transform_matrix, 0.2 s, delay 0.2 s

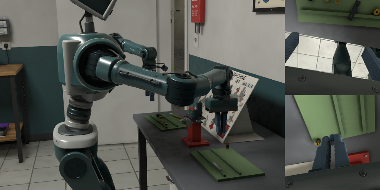R 485 -233 955, -1 -1 -100, -100 -3 1, 9. L 314 252 990, -1 0 -100, -1 -100 0, 110. Base. Camera -25 -1442 1379, 17 96 -22, 98 -18 -3
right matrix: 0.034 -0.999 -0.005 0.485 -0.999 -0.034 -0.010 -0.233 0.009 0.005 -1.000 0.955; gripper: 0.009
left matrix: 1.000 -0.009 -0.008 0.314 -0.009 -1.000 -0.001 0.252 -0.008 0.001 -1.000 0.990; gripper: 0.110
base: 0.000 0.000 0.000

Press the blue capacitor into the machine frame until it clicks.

right matrix: 0.022 -1.000 -0.005 0.474 -1.000 -0.022 -0.010 -0.129 0.010 0.005 -1.000 0.987; gripper: 0.000
left matrix: 1.000 -0.009 -0.008 0.314 -0.009 -1.000 -0.002 0.251 -0.008 0.002 -1.000 0.990
